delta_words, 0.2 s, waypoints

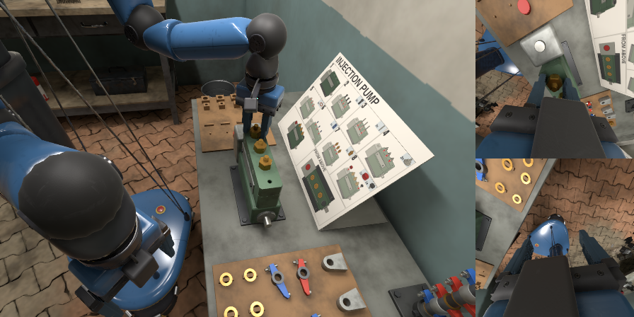R -136 409 123, 0 100 0, -56 0 -83, 94. L 57 409 471, 0 100 0, 89 0 -45, 37. Base. Camera 590, 2 74 67, 100 -3 0

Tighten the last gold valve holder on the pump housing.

R right 0 tipaway 0 L right 0 ccw 26 B500500500
